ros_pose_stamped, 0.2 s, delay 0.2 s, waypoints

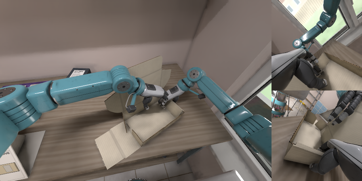R 472 -262 25, 0 0 -100, 4 100 0, 22, tips 15 28 124, 21 65 125, 5 65 126. L 417 -159 141, 2 -16 -99, -10 98 -16, 60, tips 15 -9 124, 21 -84 125, 4 -85 125. Base. Head -11 48. Camera 147 -15 557, 66 -13 -74, -20 -98 0
right_pose: {position: {x: 0.4723, y: -0.2622, z: 0.0251}, orientation: {x: -0.020, y: -1.000, z: 0.000, w: 0.001}}
right_gripper: {position: 0.0221}
right_thumb: {thumb_x: 0.0154, thumb_y: 0.0281, thumb_z: 0.1241}
right_index: {index_x: 0.0213, index_y: 0.0652, index_z: 0.1252}
right_middle: {middle_x: 0.0045, middle_y: 0.0651, middle_z: 0.1256}
left_pose: {position: {x: 0.4173, y: -0.1586, z: 0.1411}, orientation: {x: -0.053, y: 0.995, z: -0.081, w: 0.007}}
left_gripper: {position: 0.0604}
left_thumb: {thumb_x: 0.0149, thumb_y: -0.0091, thumb_z: 0.1243}
left_index: {index_x: 0.0209, index_y: -0.0844, index_z: 0.1250}
left_middle: {middle_x: 0.0043, middle_y: -0.0846, middle_z: 0.1254}
base: {forward: 0.0000, left: 0.0000, turn_left: 0.000}
head: {pan: -0.199, tilt: 0.834}

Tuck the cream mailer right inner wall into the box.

right_pose: {position: {x: 0.4724, y: -0.2623, z: 0.0249}, orientation: {x: -0.025, y: -1.000, z: 0.001, w: 0.002}}
right_gripper: {position: 0.0209}
right_thumb: {thumb_x: 0.0154, thumb_y: 0.0281, thumb_z: 0.1251}
right_index: {index_x: 0.0212, index_y: 0.0646, index_z: 0.1252}
right_middle: {middle_x: 0.0042, middle_y: 0.0645, middle_z: 0.1252}
left_pose: {position: {x: 0.4250, y: -0.1008, z: 0.1440}, orientation: {x: -0.124, y: 0.989, z: -0.081, w: 0.011}}
left_gripper: {position: 0.0607}
left_thumb: {thumb_x: 0.0148, thumb_y: -0.0091, thumb_z: 0.1243}
left_index: {index_x: 0.0209, index_y: -0.0846, index_z: 0.1250}
left_middle: {middle_x: 0.0042, middle_y: -0.0843, middle_z: 0.1254}
base: {forward: -0.0002, left: 0.0005, turn_left: 0.000}
head: {pan: -0.198, tilt: 0.834}
